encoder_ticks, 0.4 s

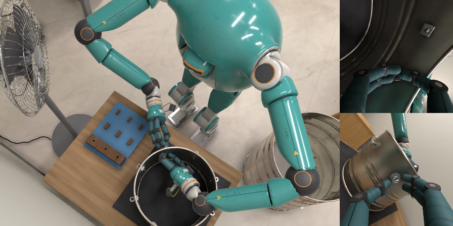R joints 93 37 -109 117 126 57 -25, 420 133 135, 50 87 1, 44 -26 86, 23, tips 0 -21 146, 12 20 147, -12 19 146. L joints 73 81 -72 99 -20 56 -76, 442 165 131, -14 -90 -41, 39 -43 82, 3, tips 0 13 130, 12 0 127, -12 -13 132. Torso joints 421. Base. Camera 644 344 1253, -27 -24 -93, -74 68 4
3101,2473,812,3384,3481,2695,1767,23,0,-21,146,12,20,147,-12,19,146,2880,2966,1226,3169,1825,2686,1179,3,0,13,130,12,0,127,-12,-13,132,421,0,0,2048

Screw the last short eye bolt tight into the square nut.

3223,2424,688,3385,3507,2806,1317,11,0,-14,146,12,14,147,-12,14,146,2881,2967,1227,3173,1825,2683,1180,0,0,4,124,12,-1,127,-12,0,124,421,0,0,2048
